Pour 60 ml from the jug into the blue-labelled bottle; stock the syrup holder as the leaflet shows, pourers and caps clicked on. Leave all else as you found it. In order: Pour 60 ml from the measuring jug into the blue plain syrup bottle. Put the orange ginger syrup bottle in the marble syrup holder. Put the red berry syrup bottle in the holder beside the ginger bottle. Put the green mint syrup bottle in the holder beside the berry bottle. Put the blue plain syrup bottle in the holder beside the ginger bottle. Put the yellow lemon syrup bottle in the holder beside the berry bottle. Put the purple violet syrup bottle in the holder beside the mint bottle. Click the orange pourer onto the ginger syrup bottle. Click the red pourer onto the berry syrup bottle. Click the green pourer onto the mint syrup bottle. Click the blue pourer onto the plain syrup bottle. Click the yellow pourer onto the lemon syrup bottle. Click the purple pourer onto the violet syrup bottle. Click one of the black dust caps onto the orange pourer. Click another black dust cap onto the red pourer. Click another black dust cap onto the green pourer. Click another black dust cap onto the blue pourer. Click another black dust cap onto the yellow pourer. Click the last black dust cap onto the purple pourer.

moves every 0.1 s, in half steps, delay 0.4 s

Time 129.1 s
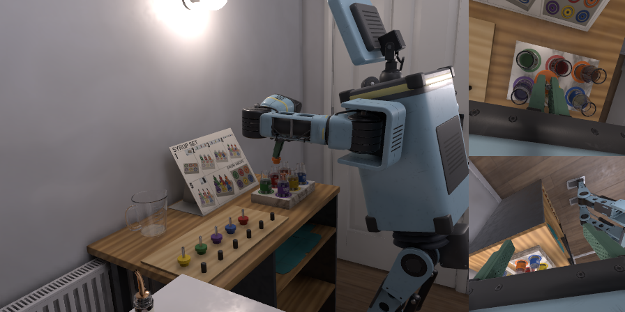C515 R642595686481597483569500427110e726560677 L540605641473595518557500582008e518554562

L513534528
L503522510
L500508503500500500500
hold
hold
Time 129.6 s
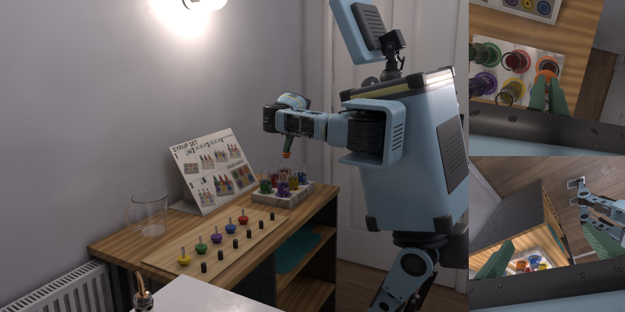C515 R643595686481597482569500427110e726559677 L552607662473595518557500582008e536556582

hold
L496502501
L491504504
L490504507
L492504506
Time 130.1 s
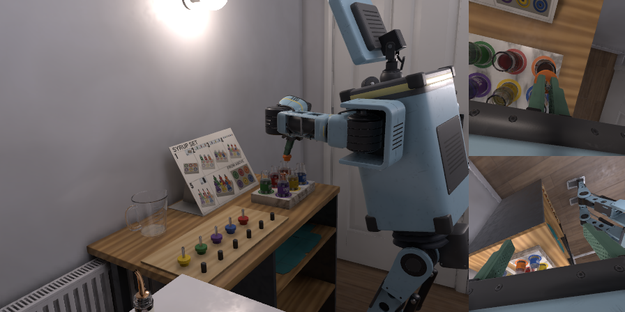C515 R642595686481597482569500427110e726559677 L553611664473594518557500582008e537558583

L492504506
L492506506
L495508504
L498510501
L500512500
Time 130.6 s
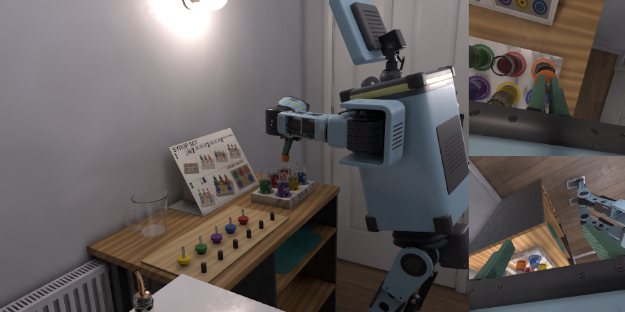C515 R642595686481597482569500427110e726559677 L551612665473595518557500582008e537558583

L500512500
L500512500
L500512500
L502512499
L502510499
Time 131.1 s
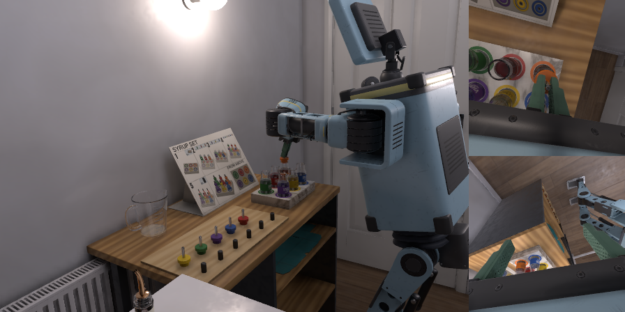C515 R642595686481597482569500427110e726559677 L550614666473594518557500582008e538559584

L500516500
L500520500
L502524499
L500500500500500500500
L500500500499500498500
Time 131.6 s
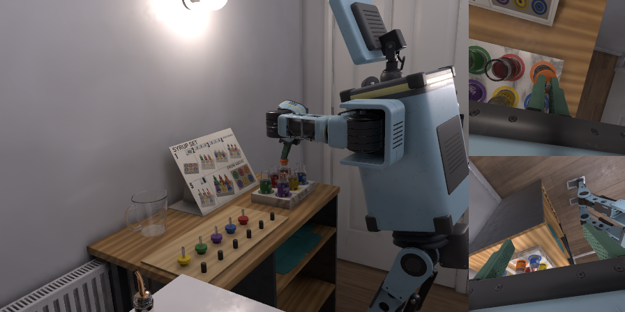C515 R642595685481597482569500427110e726559677 L550616666472594519557500582008e538561584

hold
hold
hold
hold
L500502500499500498518
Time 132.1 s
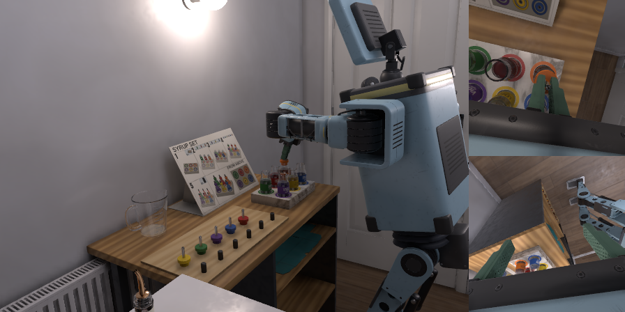C515 R642595686481597482569500427110e726560677 L550616666472594518557501582008e538561584

L502502499
hold
hold
hold
hold
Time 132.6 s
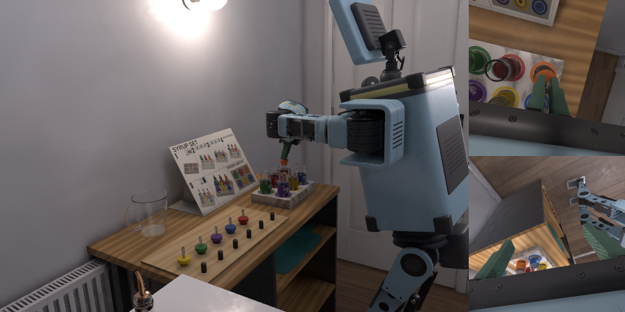C515 R642595686481597483569500427110e726559677 L550616666472594518557501582010e538561584

L500470500
L496444495
L487440475502500499503
L474458450
L459484423
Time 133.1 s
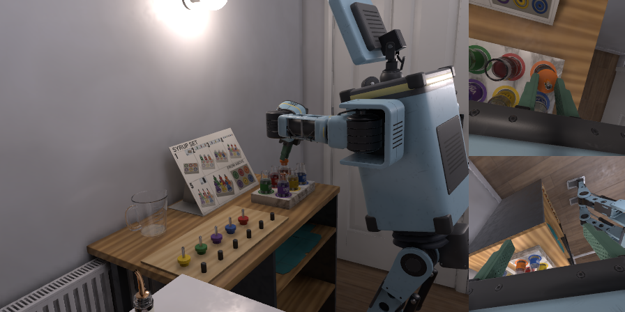C515 R642595686481597482569500427110e726559677 L550616666473595518557501582026e538561584

L453510408e431500422
L451524402
L451526402
L451530402
L449528403
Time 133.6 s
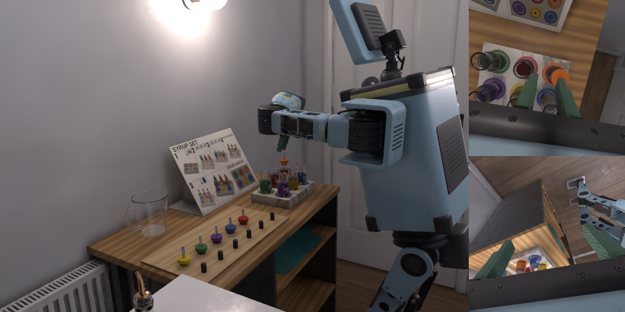C515 R643595686481597482569500427110e726559677 L545605656473594519557499582029e528556575

L449528403
L451530402e467508398
L451528402
L451526405
L449526403
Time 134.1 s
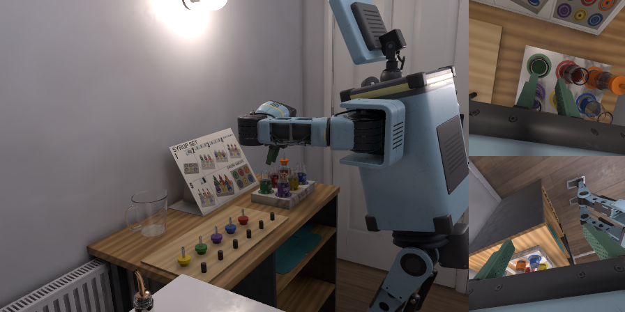C515 R642595686481597482569500427110e726559677 L532611633473594519557499582029e512559550

L449528403
L452528404
L452530404
L453530408e521500400
L456530416e524498411
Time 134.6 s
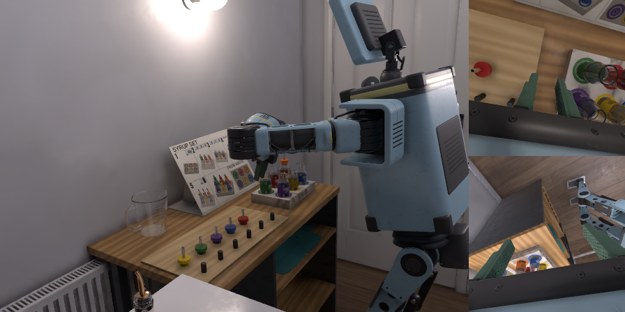C515 R642595686481597482569500427110e726559677 L517619604474595519557499582029e506562521

L467528438e521502438
L479526458
L490514483
L496506495
hold
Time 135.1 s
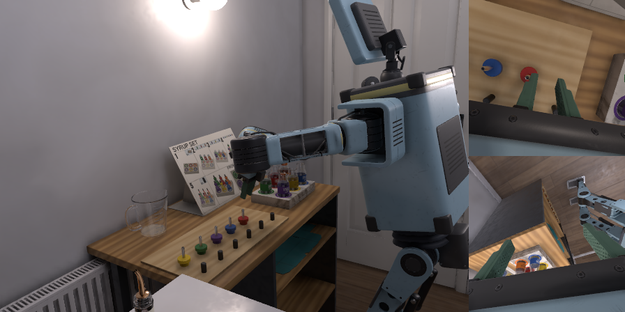C515 R642595686481597482569500427110e726559677 L504627579474595519557499582029e510563492

hold
L500516500
L501534502501500502500
L501544502
L500542500
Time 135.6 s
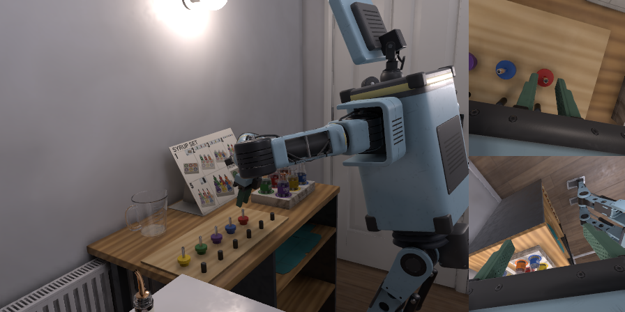C515 R642595686481597482569500427110e726559677 L501631573474595518557499582029e512564487

L500536500498500501500
L500528500
L500516500
hold
hold
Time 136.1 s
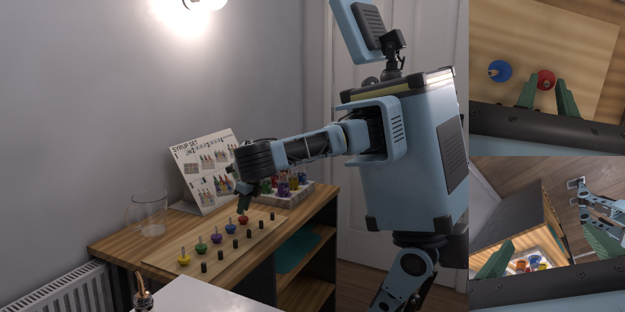C515 R642595686481597482569500427110e726559677 L501639573473595519557500582029e512567488

L500498500500500500471
hold
L500500500
hold
hold
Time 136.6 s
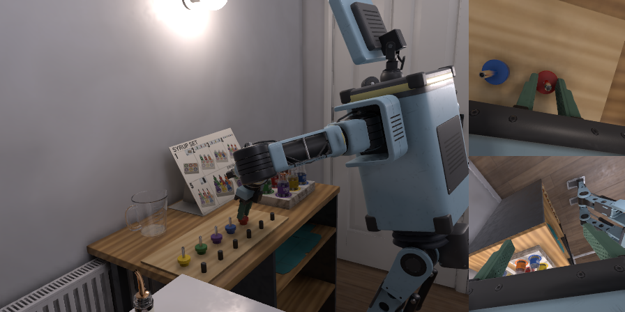C515 R642595686481597482569500427110e726559677 L501643573473595518557500582029e512568489

hold
L502476506
L508450514
L520434537
L532436561e480480557
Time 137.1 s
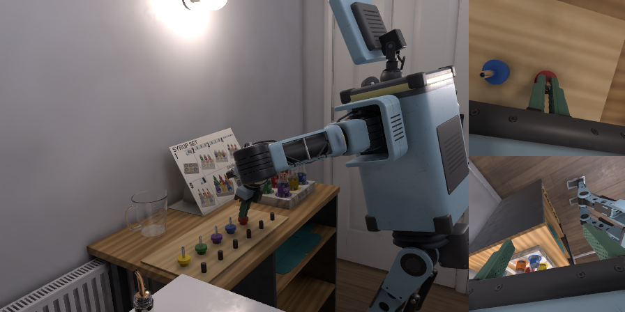C515 R642595686481597482569500427110e726559677 L501642573473594518557500582008e512568489

L538440576e476480576
L540448579e479484587
L543452583e484486593
L544456584e491486596
L544456587e496484600
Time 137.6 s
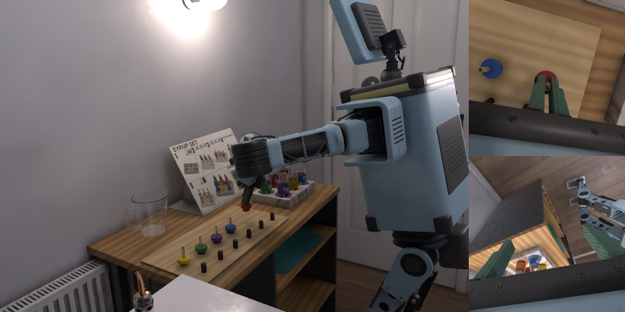C515 R642595685481597483569500427110e726559677 L505630581473594519557500582008e509565495

L544462587e503484599
L545462586e509482597
L546458587
L545464586
L545462589
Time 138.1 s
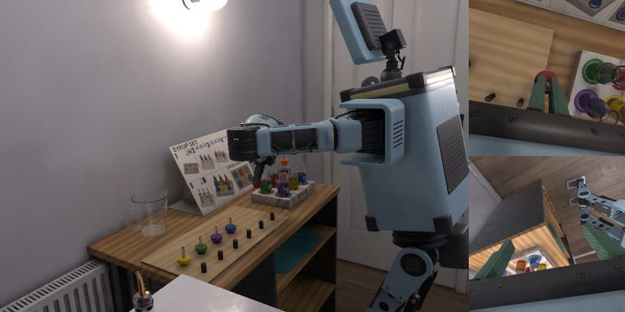C515 R642595686481597483569500427110e726559677 L517617603473594518557501582008e506561521

R500500500 L546468590
L548478589502500499500
L543498583
L539516573
L524532547
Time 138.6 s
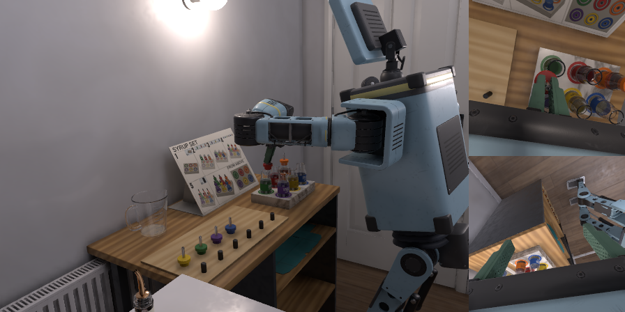C515 R642595686481597483569500427110e726559677 L530607627473594518556501583008e511556548

L510536520
L501524504e502506503
hold
hold
hold
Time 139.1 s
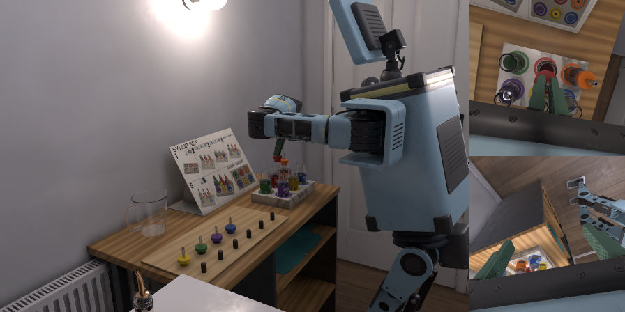C515 R642595686481597482569500427110e726559677 L540606646473595518556500583008e522557567

hold
L496502501
L492504503
L491506504
L491504504498500501500
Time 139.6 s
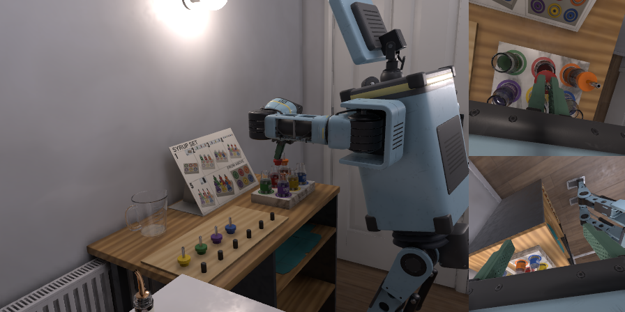C515 R642595686481597482569500427110e726559677 L541610648473594519556500583008e522558568

L491504504
L492504506
L494508505
L498510501
L500512500
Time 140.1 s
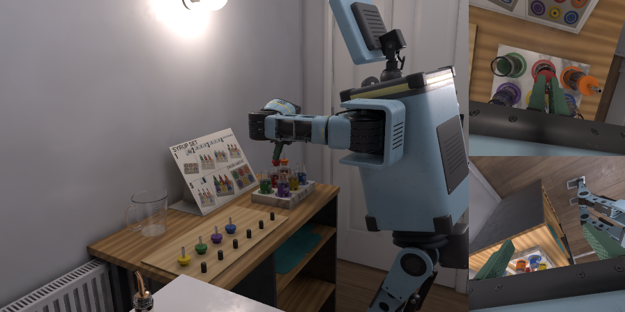C515 R642595686481597482569500427110e726559677 L539611649473594518556500583008e522558568

L500512500
L500512500
L500512500
L500512500
L500510500
